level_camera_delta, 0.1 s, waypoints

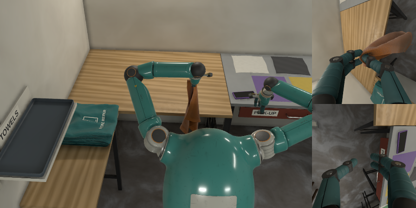R 578 1103 1321, 2 94 33, 4 -33 94, 30, tips 0 -24 145, 12 23 147, -12 23 147. L 200 925 1343, 3 70 71, -3 71 -70, 0, tips 0 3 145, 12 -11 147, -12 -10 146. Base. Camera 2074, 0 63 78, 100 0 0

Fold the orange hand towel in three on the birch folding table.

R500500500502500500499t500499500i500501500m500500500 L499500500500500500501t500475484i500520490m500518491 B500500500
